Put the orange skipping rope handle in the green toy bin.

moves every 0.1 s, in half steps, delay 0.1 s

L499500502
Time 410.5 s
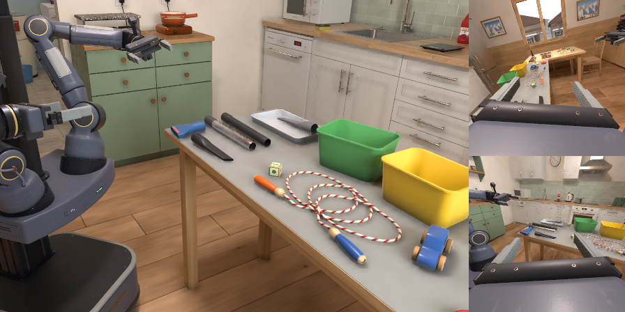C525 R413573466559507580580486442110e305591434 L435568596555507417419529449110e330555620

B502499500
R499498502 B508497500
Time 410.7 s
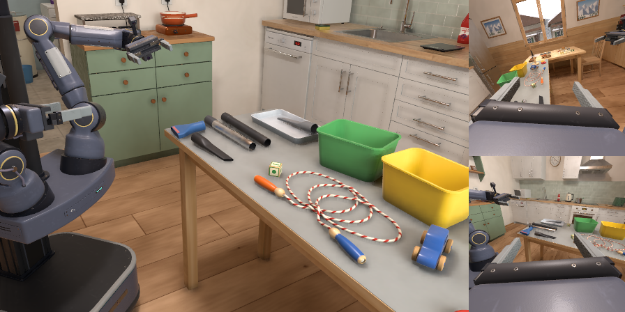C525 R413573466559507580580486442110e305591434 L435568596555507417419529449110e330555620

B515493500
B524489500
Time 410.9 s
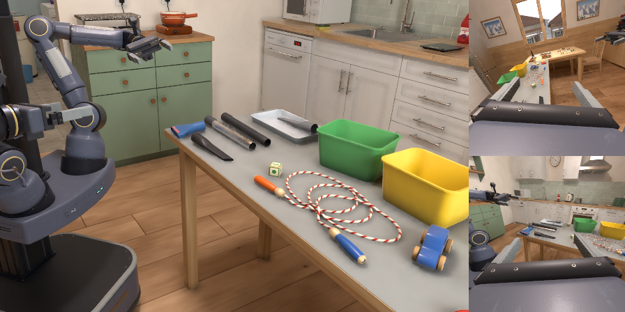C525 R415573465559507580580486442110e306591433 L437568595555507417419529449110e331555619

B531485500
B539482500
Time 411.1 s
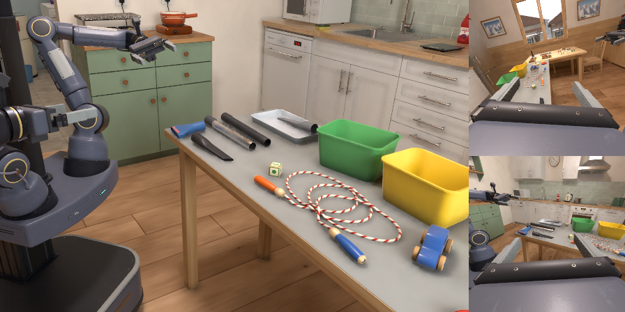C525 R419573461559507580580486442110e310591430 L441568591555507417419529449110e334555615

B544480500
B551477500
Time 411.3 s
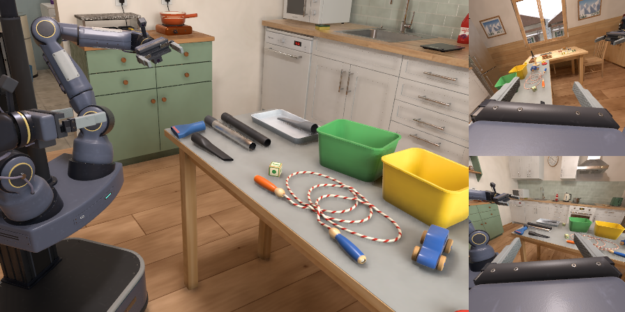C525 R426573455559507580580486442110e316591424 L448568585555507417419529449110e341555610

B555475500
B560473500
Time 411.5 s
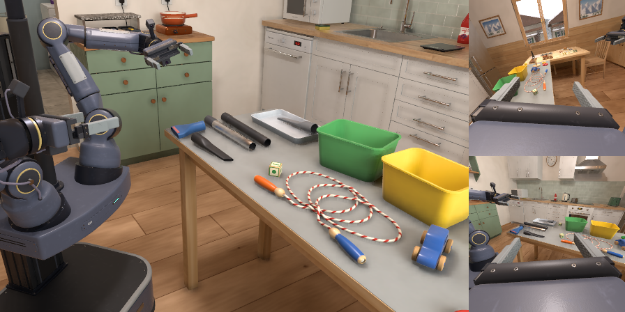C525 R435573447559507580580486442110e324591417 L457568576555507417419529449110e349555602

B563471500
L503500499 B566470500
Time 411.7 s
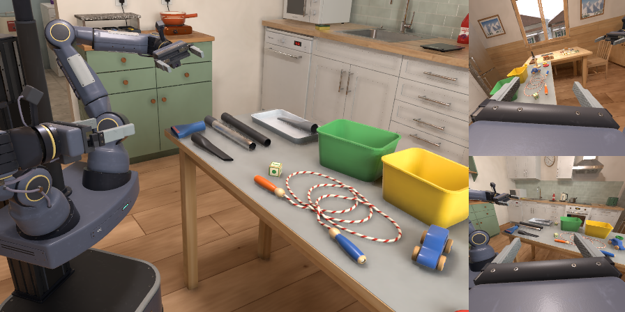C525 R445573437559507580580486442110e334591408 L467568567555507417419529449110e359555593

B567469500
B566470499
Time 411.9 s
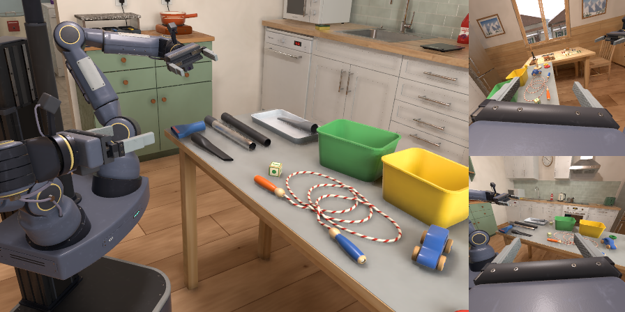C525 R457573427559507580580486442110e346591397 L479568556555507417419529449110e370555583

B567469499
B565470500
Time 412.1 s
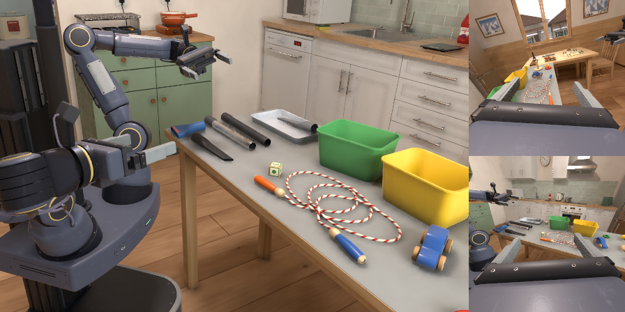C525 R468573417560507580580486442110e357591387 L490568546555507417419529449110e382555573

B563471500
B558474500
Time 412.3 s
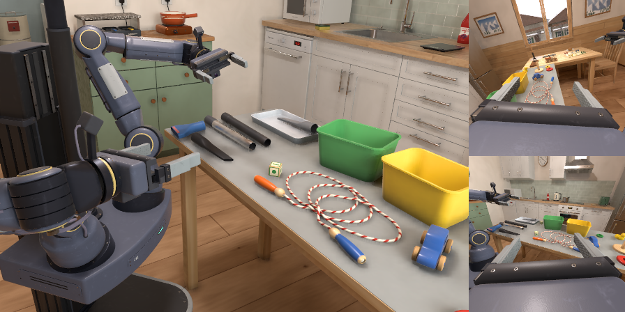C525 R476573409560507580580486442110e368591377 L499568538555507417419529449110e393555562

B555475500
B549477500
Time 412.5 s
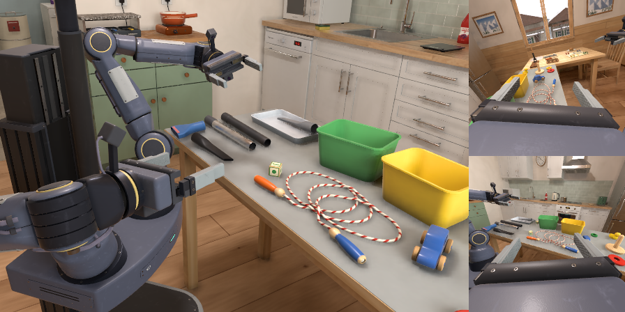C525 R486573400560507580580486442110e378591368 L509568529555507417419529449110e403555553

B544480500
B536484500
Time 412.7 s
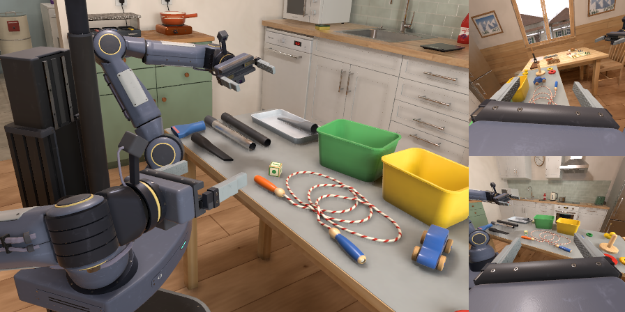C525 R497573390560507580580487442110e387591360 L519568520555507417419529449110e412555545

B529487500
R498498504 B521490500
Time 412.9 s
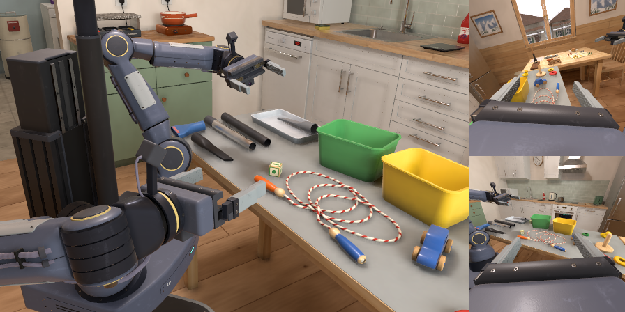C525 R503573385559507580580487442110e393591354 L525569514555507417419529449110e418555540

B514494500
hold
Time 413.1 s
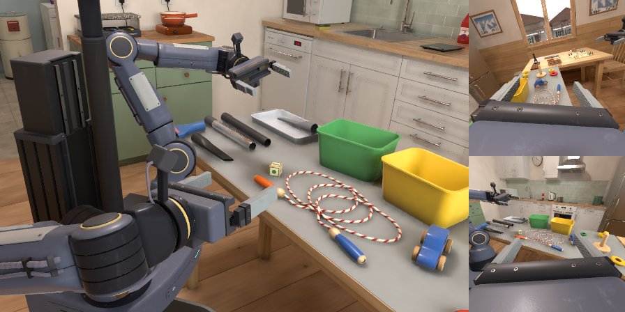C525 R506573382559507580580486442110e397591351 L528568512555507417419529449110e422555536

hold
hold
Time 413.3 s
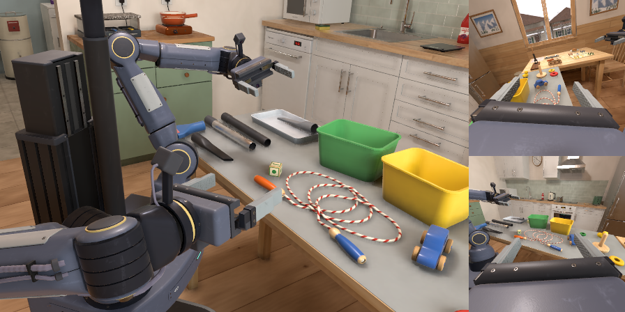C525 R507573381559507580580487442110e398591350 L529568511555507417419529449110e424555535

hold
hold
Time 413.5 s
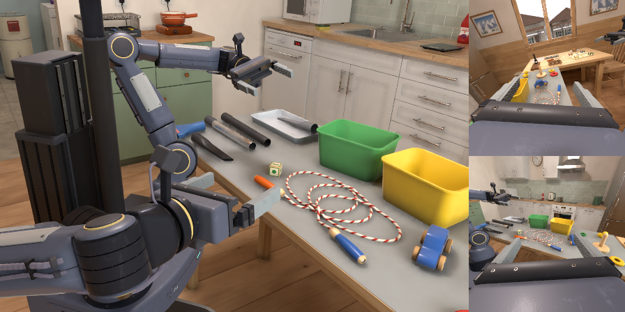C525 R507573382560507580580486442110e398591350 L529568511555507417419529449110e423555535

L498516499507498508460
L496536495514494516460
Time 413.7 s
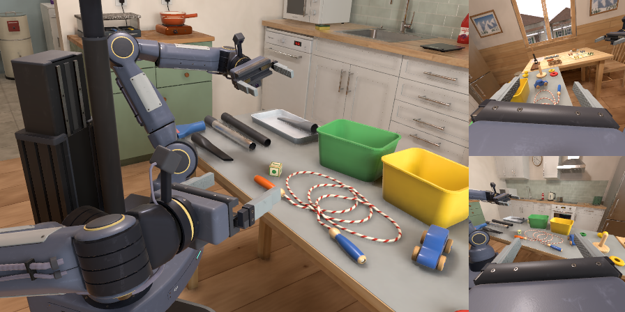C525 R507573382560507580580486442110e398591350 L529569511555508417419529449110e423555535

L492550494520492522460
L490556493526492524500
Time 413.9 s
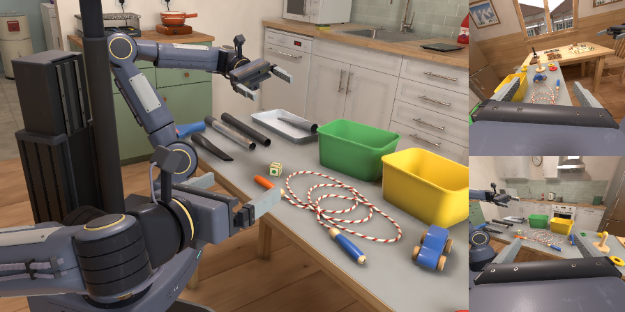C525 R507573382560507580580486442110e398591350 L529572511556514418418527449110e423555533

L490560493527492527460
L492560494527492527460
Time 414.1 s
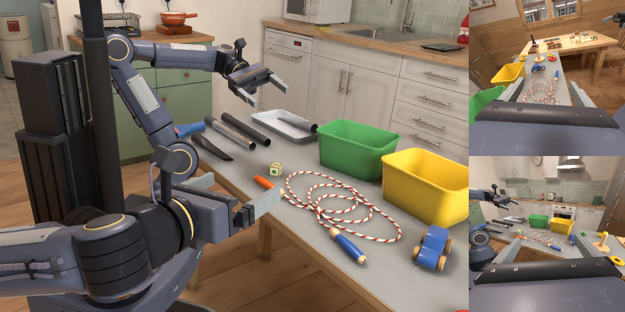C525 R507573382560507580580486442110e398591350 L527579510556529423418524449086e421555530

L492560494527490527467
L492556494527490527500
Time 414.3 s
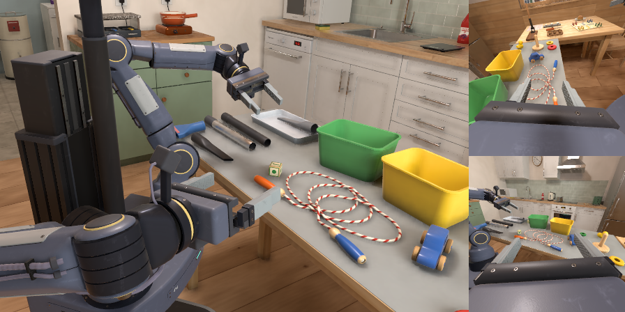C525 R507573382560507580580486442110e398591350 L527586509555542428417521448057e421555527

L492554494525492526500
L493552496525492526500
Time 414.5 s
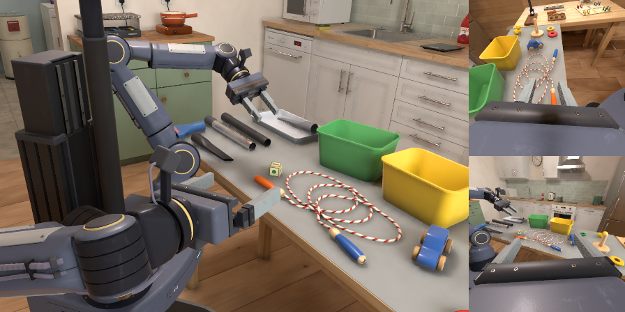C525 R507573382560507580580486442110e398591350 L526591508553553434417518447045e420554523

L495552497527492527500
L495552497527492527500
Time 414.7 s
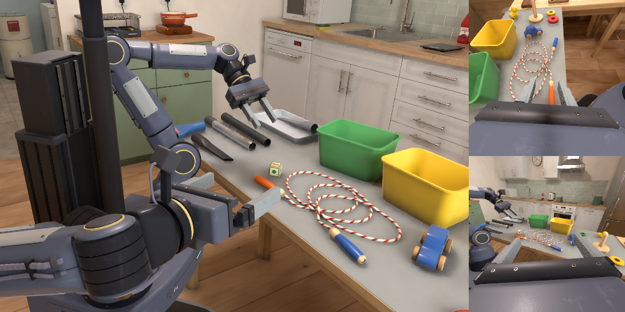C525 R507573382560507580580486442110e398591350 L525597507549564441417514446045e421553520

L496560494525492526500
L497570492525490526500
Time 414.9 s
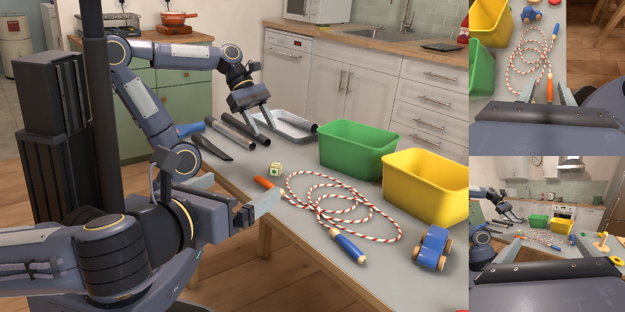C525 R507573382560507580580486442110e398591350 L524602507544574449417512445045e423552517

L499574493525490526500
L501568494525492526500
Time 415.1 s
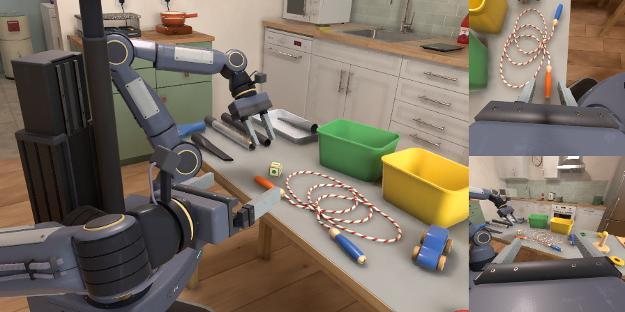C525 R507573382560507580580486442110e398591350 L524609506540580456418509443045e426551515

L504564493523492525500
L504554493520492522500
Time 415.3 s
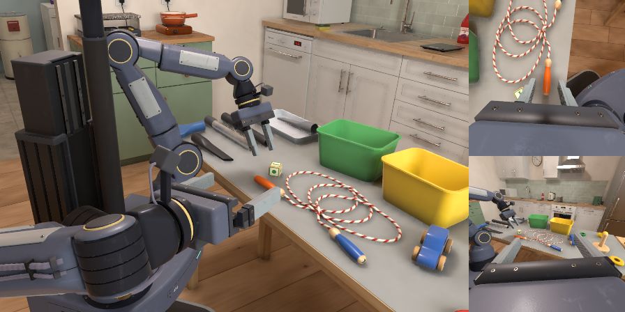C525 R507573382560507580580486442110e398591350 L525617505531589466419506441045e430549513

L504544497516494517500
L503532499512496513500
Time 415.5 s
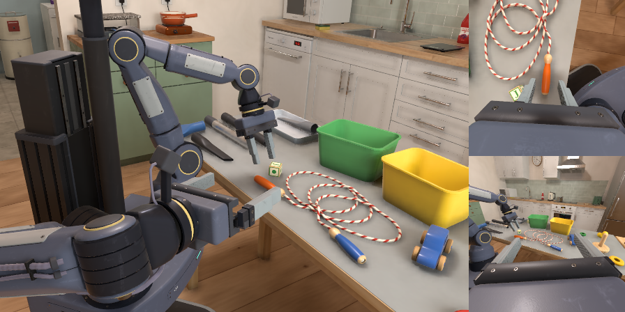C525 R507573382560507580580486442110e398591350 L525623504525593474421504439045e434547513

L502518501508498506500
hold
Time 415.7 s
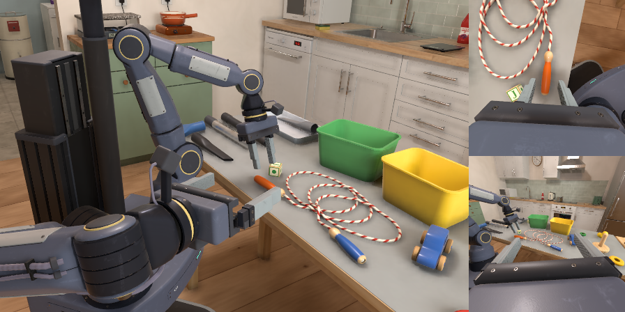C525 R507573382560507580580486442110e398591350 L525626504522595477421503438045e438546513

L499500502500500500500
hold
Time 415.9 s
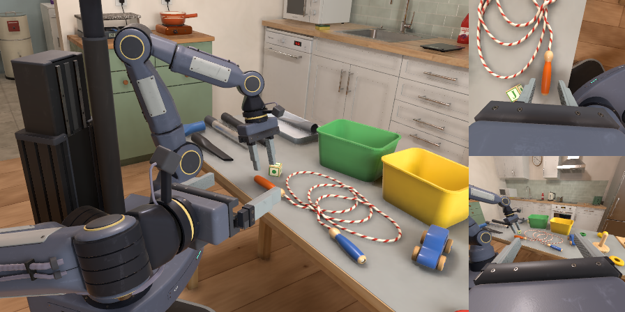C525 R507573382560507580580486442110e398591350 L525626504522595478421504438045e439545512

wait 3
L501498503
hold
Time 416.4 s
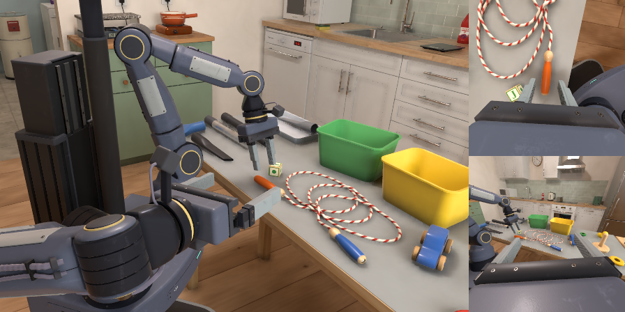C525 R507573382560507580580486442110e398591350 L525626504521595478421504438045e439545513

hold
hold
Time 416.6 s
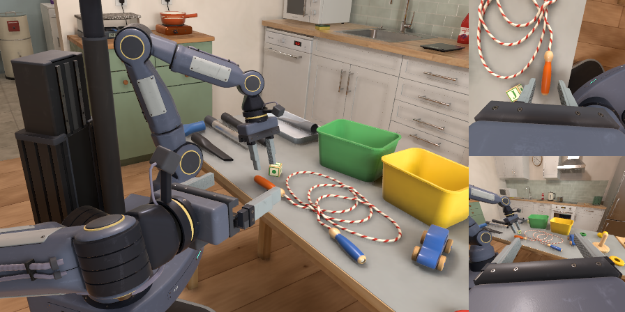C525 R507573382560507580580486442110e398591350 L526626504521595478421504438045e439545513

L503518499
L505536496
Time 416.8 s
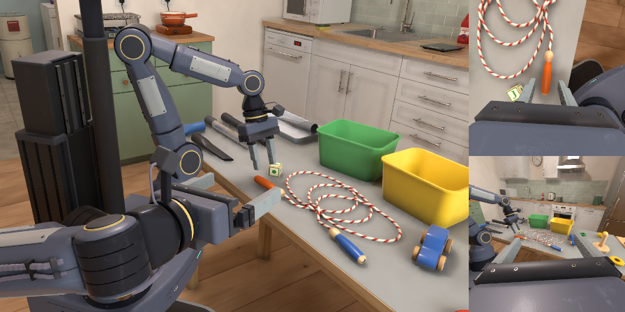C525 R507573382560507580580486442110e398591350 L526626504521595478421504438045e439545513

L508548493
L508548493
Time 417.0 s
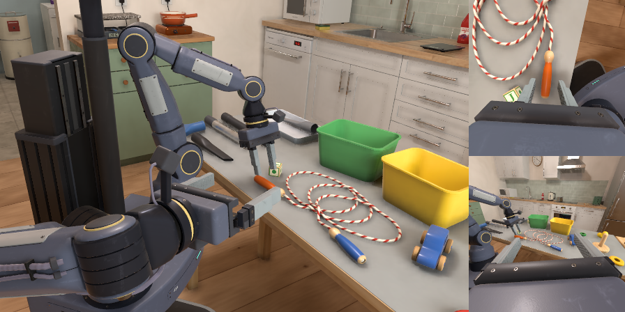C525 R507573382560507580580486442110e398591350 L526631503521595478421503438045e441545514

L507544495
L505536496500502500496
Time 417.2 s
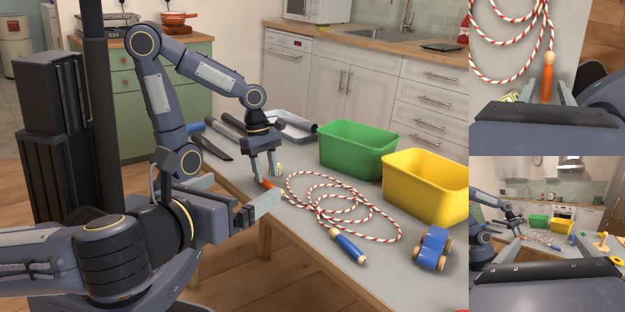C525 R507573382560507580580486442110e398591350 L527636502521595478421503438045e445544516

L504528497
L504518497
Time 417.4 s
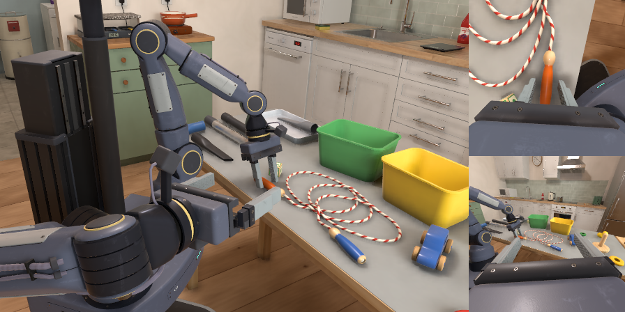C525 R507573382560507580580486442110e398591350 L528640502521595478421503439045e448543518

hold
L499502502501500498496
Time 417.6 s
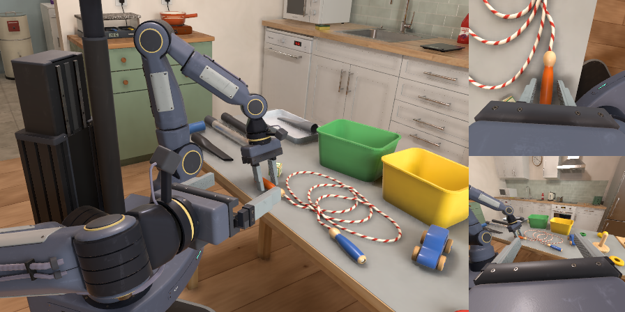C525 R507573382560507580580486442110e398591350 L528641501521595478421503439041e450543519

L499500502
L499500502498500499496
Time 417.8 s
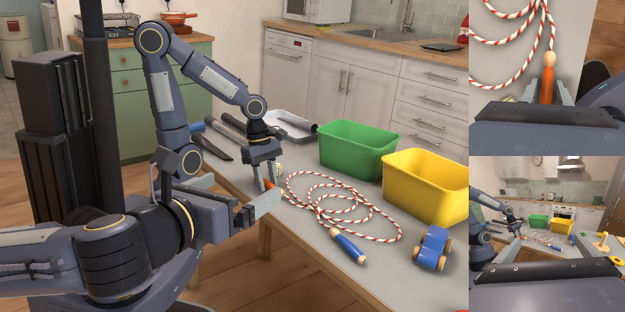C525 R507573382560507580580486442110e398591350 L528641501522595478421504439037e450543519

hold
L499500502500500500496
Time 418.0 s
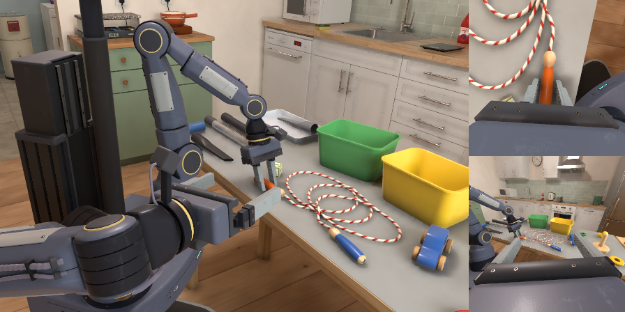C525 R507573382560507580580486442110e398591350 L528641501522595478421504439033e450543519

hold
L501500503500500500496
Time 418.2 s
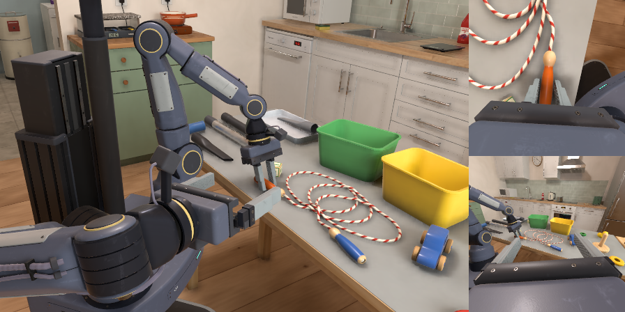C525 R507573382560507580580486442110e398591350 L528642501522595478421504439029e450543519

hold
L501500503500500500496
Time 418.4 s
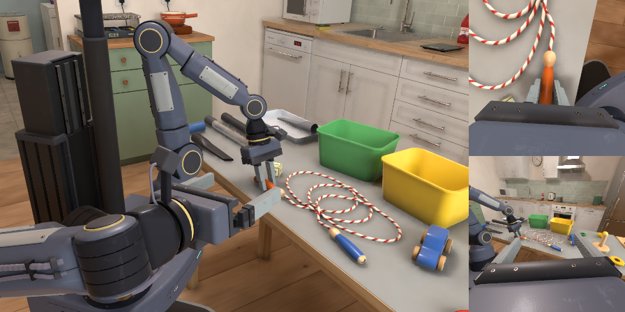C525 R507573381560507580580486442110e398591350 L528642501522595478421504439026e450543519

L500500500e500500491
L500500500500500500496
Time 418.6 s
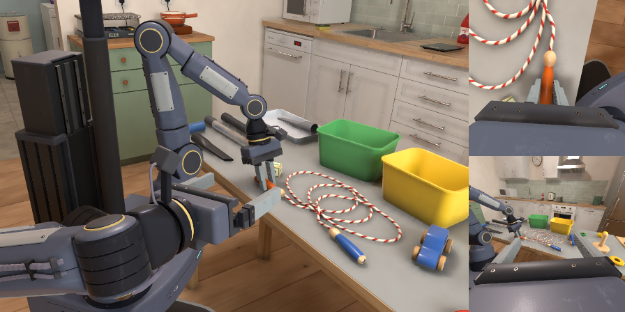C525 R507573382560507580580486442110e398591350 L528642501522595478421504439023e450543520

hold
L499500502500500500496
